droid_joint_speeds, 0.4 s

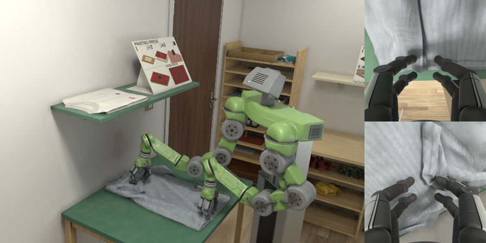R joints 36 14 29 75 133 137 84, 510 -482 845, 19 -4 -98, 97 17 18, 37, tips 18 -26 147, 18 26 147, -18 26 147, -18 -25 147. L joints -60 -45 88 66 52 -141 149, 249 -76 839, 3 3 -100, -82 -57 -4, 31, tips 18 23 146, 18 -23 146, -18 -23 146, -18 24 146. Torso joints 657. Base. Camera 930 1318 1854, -33 -89 -33, -94 33 5

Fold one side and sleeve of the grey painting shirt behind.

[-0.05, -0.10, 0.29, -0.04, -0.41, 0.34, -0.32, 0.71, 0.000, 0.000, 0.000, 0.000, 0.000, 0.000, 0.000, 0.000, 0.000, 0.000, 0.000, 0.000, 0.08, 0.09, 0.04, -0.01, 0.20, -0.18, 0.08, 0.76, 0.000, 0.000, 0.000, 0.000, 0.000, 0.000, 0.000, 0.000, 0.000, 0.000, 0.000, 0.000, 0.008, 0.000, 0.000, 0.000]
